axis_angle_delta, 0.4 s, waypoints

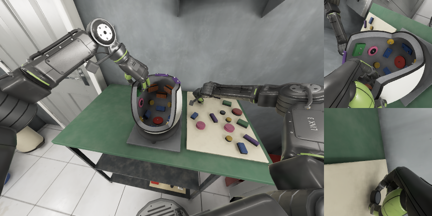R 613 -425 28, 9 -49 -87, 98 18 0, 14, tips 15 27 124, 15 67 125, 7 45 63, -10 43 56, -22 42 51. L 533 -21 248, 42 2 -91, 46 86 23, 26, tips 12 -20 123, 22 -61 125, 3 -61 125, -10 -43 56, -22 -41 51. Base. Camera 105 -20 509, 71 -18 -68, -24 -97 0

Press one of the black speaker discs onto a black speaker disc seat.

right position: -0.1 0.0 -0.8; rotation: 0.04 -0.12 0.99 0.5; gripper: 0.0; thumb: 0.1 1.4 -0.3; index: 0.2 -1.3 -0.3; middle: 0.0 0.0 0.1; ring: 0.0 0.0 0.0; little: 0.0 -0.1 0.0
left position: -0.1 -0.3 -0.3; rotation: -0.30 0.14 -0.94 0.6; gripper: 1.2; thumb: 0.8 -5.6 -3.1; index: -0.2 2.4 -1.1; middle: 0.2 2.1 -1.2; ring: 0.0 0.1 0.0; little: 0.1 0.1 0.1
base: 0.0 0.0 -0.1
